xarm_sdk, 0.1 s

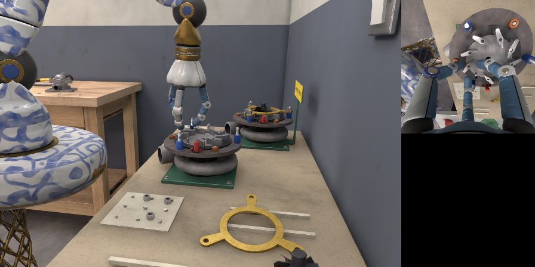R 410 138 135, -7 6 -100, 82 -57 -9, 33, tips 0 -21 147, 23 13 147, -22 12 147. Base. Camera 580 -574 317, -17 94 -28, 98 18 1
arm.set_servo_cartesian([410.3, 137.5, 135.1, -174.7, -0.6, 55.0])
arm.set_gripper_position(195)
arm.move_thumb(0.0, -20.9, 146.8)
arm.move_index(23.4, 13.1, 147.1)
arm.move_middle(-22.0, 12.3, 147.2)
base.move(0.0, 0.0, 0.0)

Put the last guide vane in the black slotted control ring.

arm.set_servo_cartesian([411.4, 179.3, 158.5, -175.3, -0.5, 59.3])
arm.set_gripper_position(155)
arm.move_thumb(0.0, -21.2, 146.9)
arm.move_index(18.3, 10.8, 146.9)
arm.move_middle(-19.4, 11.0, 147.0)
base.move(0.1, -0.1, 0.0)
